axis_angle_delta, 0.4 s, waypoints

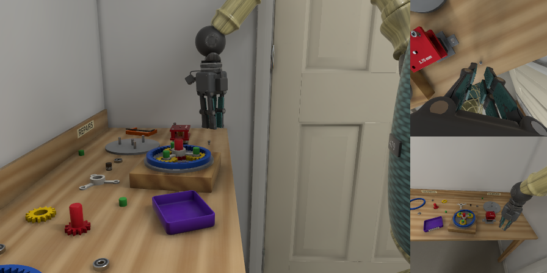R 594 -357 75, -4 3 -100, -52 -85 0, 19. Camera 392 642 295, 21 -94 -25, -98 -22 0

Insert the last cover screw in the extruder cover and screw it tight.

position: 0.0 0.0 -4.7; rotation: -0.78 0.58 0.23 0.2
